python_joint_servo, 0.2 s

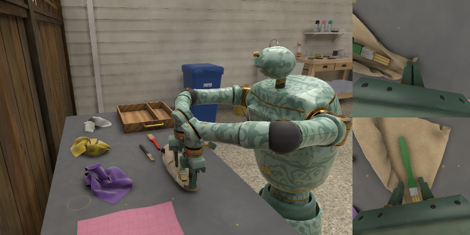R joints 108 17 -91 87 126 -109 30, 561 -46 33, 0 0 -100, -96 26 0, 37. L joints 120 22 -108 89 129 -93 91, 574 96 30, 1 0 -100, 1 100 0, 2. Torso joints 165. Base. Camera 886 816 563, -31 -89 -33, -94 33 0
right.servo_j([1.885, 0.302, -1.581, 1.518, 2.194, -1.899, 0.522])
right.gripper.move(0.037)
left.servo_j([2.088, 0.393, -1.878, 1.556, 2.250, -1.618, 1.584])
left.gripper.move(0.002)
torso.move(0.165)
base.move(0.000, 0.000, 0.000)

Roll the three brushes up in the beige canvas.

right.servo_j([1.861, 0.304, -1.583, 1.519, 2.160, -1.881, 0.513])
left.gripper.move(0.003)
